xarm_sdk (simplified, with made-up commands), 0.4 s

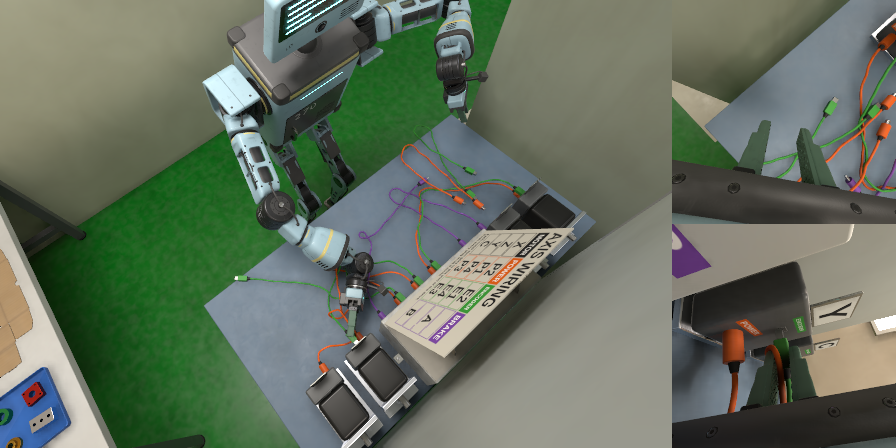R 736 -401 87, 66 -75 -6, 0 -8 100, 14. L 448 378 172, 34 24 -91, 58 -82 0, 31. Base. Camera 894 -494 1198, -37 23 -90, 64 76 -7
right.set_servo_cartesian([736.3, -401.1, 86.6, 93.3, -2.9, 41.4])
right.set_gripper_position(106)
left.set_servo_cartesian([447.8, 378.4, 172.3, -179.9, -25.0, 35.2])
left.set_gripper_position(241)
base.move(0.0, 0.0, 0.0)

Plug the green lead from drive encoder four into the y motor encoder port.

right.set_servo_cartesian([732.8, -402.6, 91.1, 91.2, -1.3, 41.9])
right.set_gripper_position(3)
left.set_servo_cartesian([448.3, 378.5, 171.7, -179.9, -24.9, 35.2])
base.move(0.2, 0.0, 0.0)
